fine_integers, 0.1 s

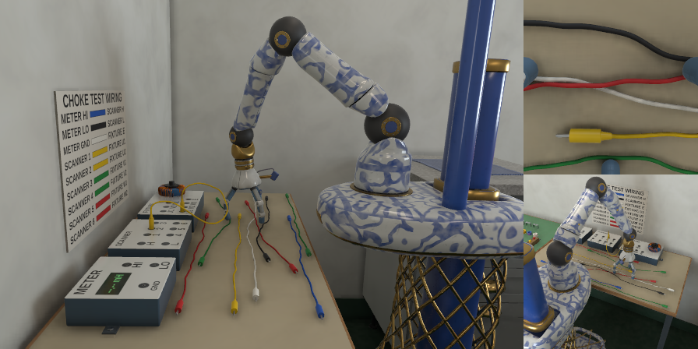R 404 -190 823, -12 -1 -99, 48 87 -7, 120, tips 0 -68 146, 58 34 147, -60 34 146. Base. Camera 413 1010 1210, -3 -98 -21, -100 3 3
40426,-19047,82289,-7594,-29279,654,12009,0,-6780,14620,5848,3360,14661,-5972,3434,14635,0,0,0

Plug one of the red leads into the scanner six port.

40427,-19046,82467,-7570,-29240,662,11968,0,-6795,14617,5879,3373,14655,-5888,3378,14658,8,-6,0
